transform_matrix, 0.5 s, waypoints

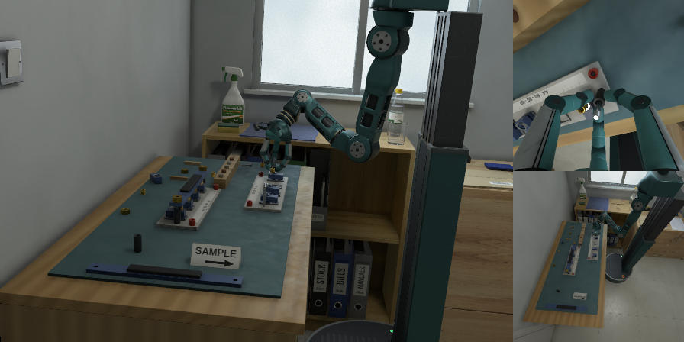R 411 -71 911, 11 9 -99, -82 -56 -14, 20, tips 0 -18 153, 16 9 153, -16 9 152. Base. Camera 302 1755 1409, 9 -96 -27, -99 -10 5
matrix: 0.564 -0.819 0.109 0.411 -0.826 -0.557 0.092 -0.071 -0.014 -0.142 -0.990 0.911; gripper: 0.020; thumb: 0.000 -0.018 0.153; index: 0.016 0.009 0.153; middle: -0.016 0.009 0.152
base: 0.000 0.000 0.000

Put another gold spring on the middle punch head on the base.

matrix: 0.571 -0.814 0.107 0.414 -0.821 -0.564 0.090 -0.082 -0.013 -0.139 -0.990 0.962; gripper: 0.027; thumb: 0.000 -0.022 0.153; index: 0.019 0.011 0.153; middle: -0.019 0.011 0.152
